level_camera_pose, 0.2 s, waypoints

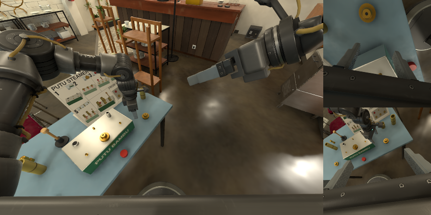R 115 167 256, -58 68 44, 71 16 69, 110. L -155 518 406, 0 100 -1, 27 -1 -96, 70. Base. Camera 647, 0 76 65, 100 0 0
R529542314442568544571516569110 L461629352500600499527499404070 B500500500

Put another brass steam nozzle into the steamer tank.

L467633358500600500543500410070
